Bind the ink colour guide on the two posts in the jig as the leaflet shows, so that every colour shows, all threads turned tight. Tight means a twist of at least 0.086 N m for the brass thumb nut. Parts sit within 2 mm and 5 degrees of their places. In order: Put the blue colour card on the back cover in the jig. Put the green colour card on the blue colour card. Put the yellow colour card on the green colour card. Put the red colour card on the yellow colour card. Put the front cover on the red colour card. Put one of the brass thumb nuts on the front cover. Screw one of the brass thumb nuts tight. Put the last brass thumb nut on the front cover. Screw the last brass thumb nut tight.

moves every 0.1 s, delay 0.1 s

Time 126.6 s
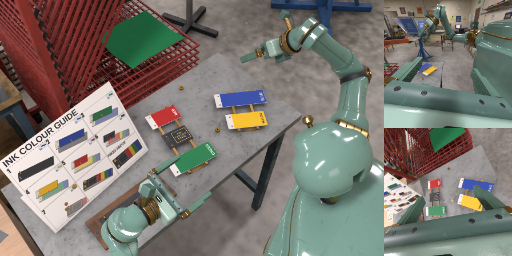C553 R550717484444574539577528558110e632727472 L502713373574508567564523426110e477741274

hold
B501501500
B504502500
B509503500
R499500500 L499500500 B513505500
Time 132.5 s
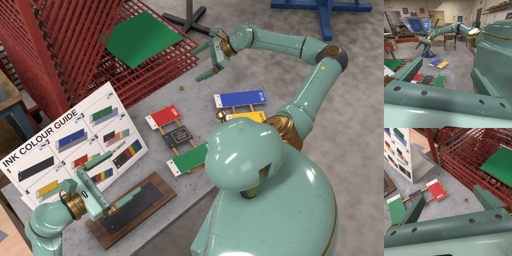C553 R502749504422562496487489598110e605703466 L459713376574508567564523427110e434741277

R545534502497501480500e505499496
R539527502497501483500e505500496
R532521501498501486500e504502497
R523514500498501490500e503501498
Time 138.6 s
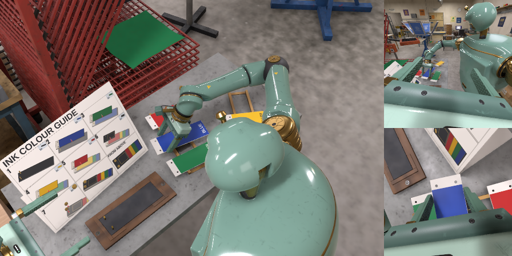C553 R474786443457588478453500588069e566728480 L439690336574508567564523427110e438727256

R473500453500493501500e454514494
R474500453500494501500
R475501452500494500500
R476500451500494500500
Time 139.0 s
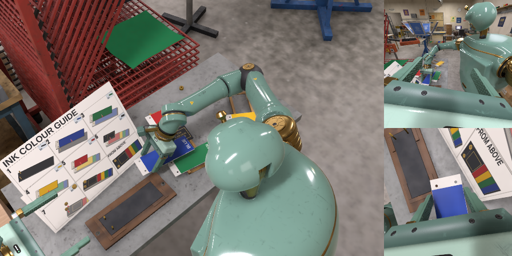C553 R463786423459587474445499583069e546735478 L439690336574508567564523427110e439727256

R478500449500494500500
R479500450500494500500
R479499452500494500500
R481499456500495501500
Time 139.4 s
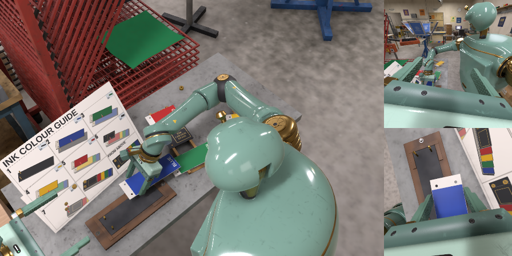C553 R453787402462588470437500578069e525739469 L439690336574508567564523427110e439727256

R486500466500496501500
R491500478
R496499490499499500500
R500499497
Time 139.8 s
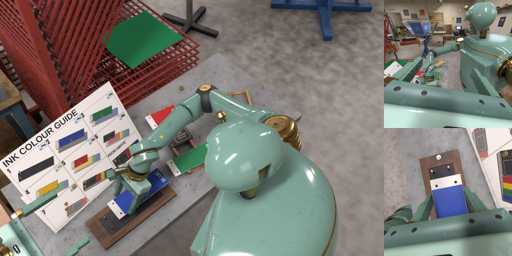C553 R447787388464588468433499574069e513741461 L438690336574508567564523427110e439727256

hold
hold
R496500495
R492501490500499500500
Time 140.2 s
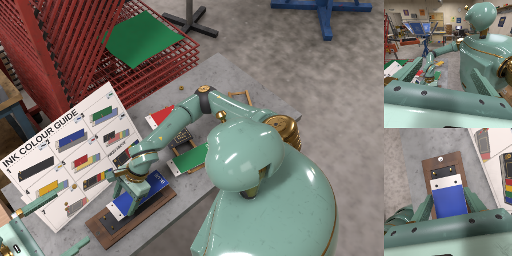C553 R446787386464587467432500574069e513741460 L439690336574508567564523427110e439727256

R489502487
R489503486
R491504488
R494504491
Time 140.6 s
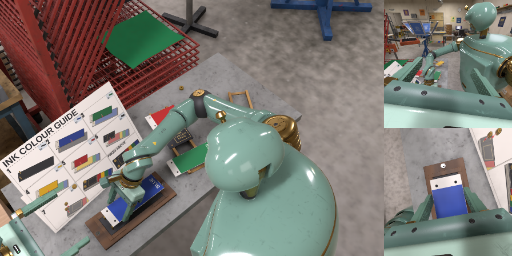C553 R442788381464587467432500573069e508741456 L438690336574508567564523427110e439727256

R497502495
hold
hold
hold
R500501501500499500500
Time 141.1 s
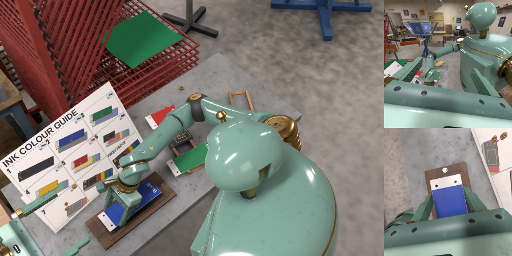C553 R440789379464587467432500573069e506742453 L439690336574508567564523427110e439727256

R500503501
R500504500
R500504500
R500504500
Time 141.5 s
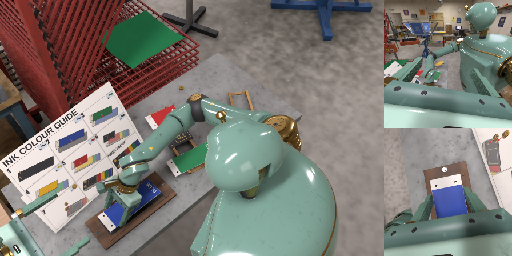C553 R440790379464587467431500573069e506743453 L439690336574508567564523427110e439727256

R501504500
hold
hold
hold
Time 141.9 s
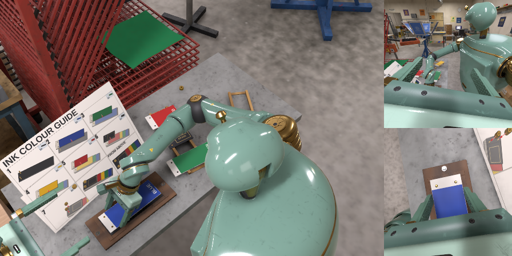C553 R440792379464587467431500573069e506744453 L439690336574508567564523427110e439727256

hold
R500503500
R500507500
R501509500
R501508500500500500515
R500505500
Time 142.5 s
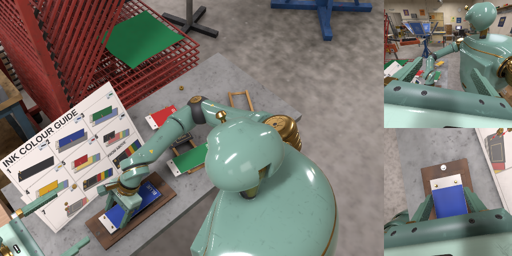C553 R440794379464587467431500573069e507745453 L438690336574508567564523427110e439727256

hold
hold
R500500500
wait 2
R500490500
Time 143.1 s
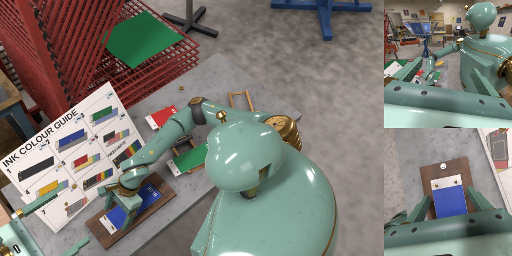C553 R440796379465587466431500572084e507746452 L439690336574508567564523427110e439727256

R501479501
R508470507501501500500
R516469515501502500503
R525480526500504500500
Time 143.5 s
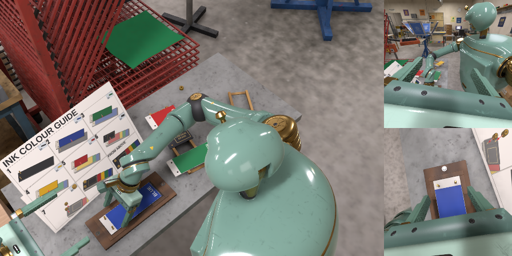C553 R441788380464587467432499573084e507742455 L438690336574508567564523427110e439727256

R533495534500505499500
R537502537500505499500 L501500501
R537503538500505499500
R537503538500505499500
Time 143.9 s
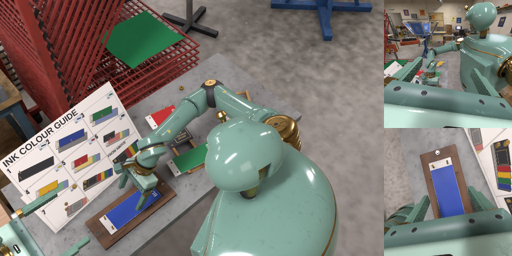C553 R454784393462588470436499577087e520738466 L438690336574508567564523427110e439727256

R537504538500504499503
R538504539501505499500
R538503539501505499500
R537503538500505499500
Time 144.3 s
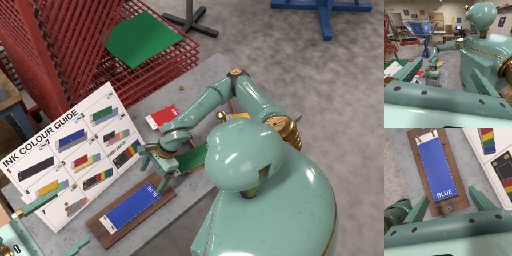C553 R469785410461588473442499582090e542736476 L439690336574508567564523427110e439727256

R537504538500505499500
R533508534500504499500
R528513528500503499503
R519516519
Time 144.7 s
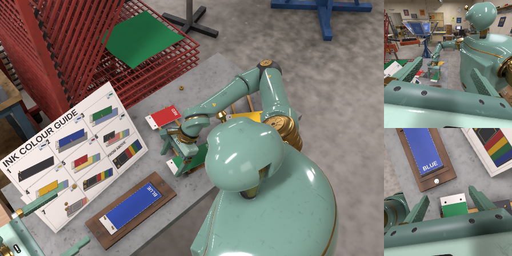C553 R484787426460588476448500585090e566730480 L439690336574508567564523427110e439727256

R511514511
R504508505501500500500
hold
R501500500
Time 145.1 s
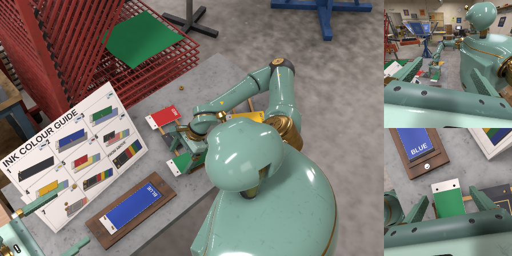C553 R489792431460588476449500586093e573728479 L439690336574508567564523427110e439727256

hold
R500500499
R500502497500499500500
R500505495500498500500
R500509496
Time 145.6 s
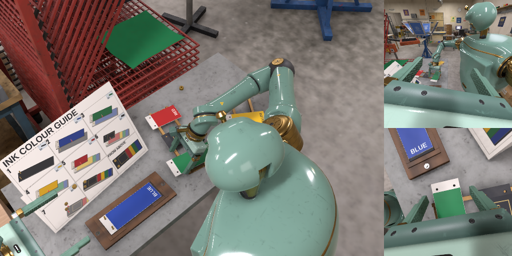C553 R489793431460588476449500586093e573729479 L439690336574508567564523427110e439727256

R501511498
R501507500
hold
hold
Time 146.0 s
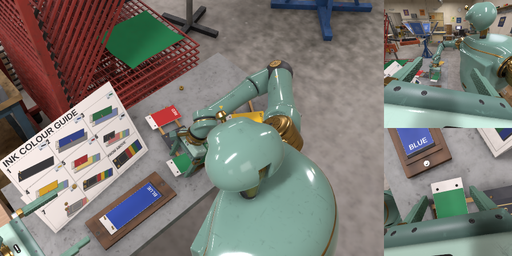C553 R489797430460588476448500585093e572730479 L439690336574508567564523427110e439727256

R500499500500500500460
R500499500500500500460
R500500500500500500460
R500500500500500500490
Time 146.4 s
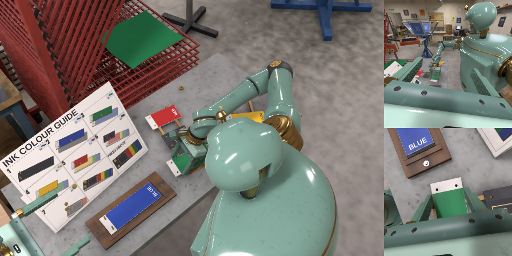C553 R489797430460588476448500585069e572730479 L439690336574508567564523427110e439727256

R501499500500500500490
R501499500500500500490
hold
R500500499
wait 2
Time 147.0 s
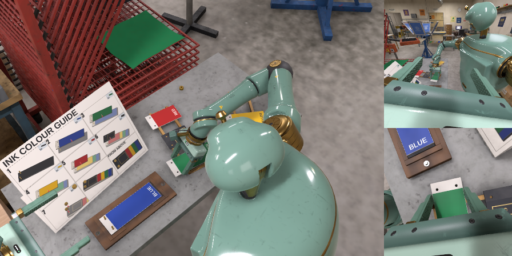C553 R489797430460588476448500585069e572730479 L439690336574508567564523427110e439727256

hold
R500489500
R499478499
R493472491500499500500
R484473482500498500500e476499504
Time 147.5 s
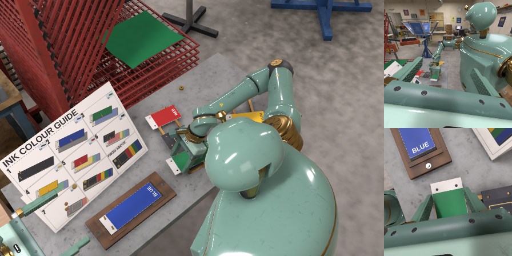C553 R489792430460588476448499585069e572729479 L439690336574508567564523427110e439727256

R473483472500497500500e456508502
R465496466500496500500e444516497
R462503461500495500500
R462503461500495500500
